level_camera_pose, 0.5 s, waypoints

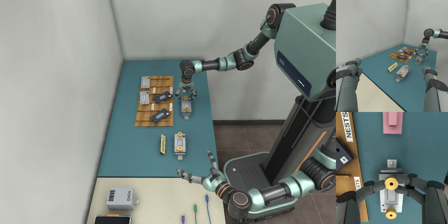R 67 1057 1035, 0 100 0, 100 0 5, 16, tips 0 -20 130, 12 15 131, -12 12 130. L 72 870 492, -57 18 80, 81 0 58, 126, tips 0 75 145, 12 -74 147, -12 -74 147. Base. Camera 1095, -3 75 66, 100 4 0
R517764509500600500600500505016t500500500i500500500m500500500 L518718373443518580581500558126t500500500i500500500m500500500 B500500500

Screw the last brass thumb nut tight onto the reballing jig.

R517765509500600500600500500002t500511495i500488494m500492496
